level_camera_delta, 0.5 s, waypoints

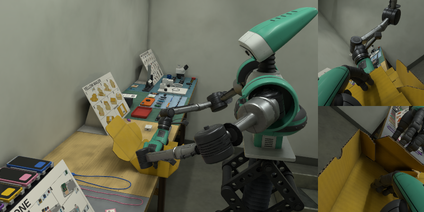R 51 724 1292, -2 100 -2, -29 -3 -96, 95, tips 15 -8 124, 21 101 125, 4 101 125, -12 102 122, -28 101 104. L 32 652 1161, 12 82 56, -17 57 -80, 70, tips 15 -5 125, 24 -91 125, 6 -89 125, -10 -40 66, -21 -39 60. Base. Camera 1540, 2 33 94, 100 -6 0

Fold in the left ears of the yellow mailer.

R502516502501500498485t498511502i500500500m499500502r500500500l500501500 L491465468500500500501t500500500i500502501m500500501r500500500l500500501 B500500500
